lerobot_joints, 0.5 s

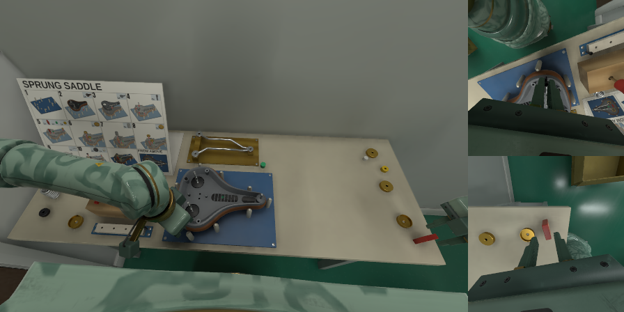R joints 85 93 -119 106 -119 61 -103, 282 -516 67, 0 0 -100, -97 -23 0, 32. L joints 68 46 -101 141 83 -101 95, 258 151 114, 5 -4 -100, 55 83 -1, 8. Torso joints 378. Base. Camera 123 4 614, 56 4 -83, 6 -100 0
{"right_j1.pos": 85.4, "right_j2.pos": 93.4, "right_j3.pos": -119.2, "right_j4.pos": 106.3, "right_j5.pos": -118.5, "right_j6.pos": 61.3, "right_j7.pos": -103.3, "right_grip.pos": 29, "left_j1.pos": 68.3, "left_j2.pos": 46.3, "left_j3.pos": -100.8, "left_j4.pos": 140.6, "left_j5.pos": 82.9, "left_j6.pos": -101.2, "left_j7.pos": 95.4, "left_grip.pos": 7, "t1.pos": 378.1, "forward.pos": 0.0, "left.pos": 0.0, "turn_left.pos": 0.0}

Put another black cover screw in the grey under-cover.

{"right_j1.pos": 85.4, "right_j2.pos": 93.4, "right_j3.pos": -119.3, "right_j4.pos": 106.2, "right_j5.pos": -118.4, "right_j6.pos": 61.2, "right_j7.pos": -103.3, "right_grip.pos": 29, "left_j1.pos": 69.6, "left_j2.pos": 37.1, "left_j3.pos": -99.9, "left_j4.pos": 134.9, "left_j5.pos": 86.5, "left_j6.pos": -102.2, "left_j7.pos": 93.4, "left_grip.pos": 5, "t1.pos": 378.2, "forward.pos": 0.3, "left.pos": 0.2, "turn_left.pos": 0.0}
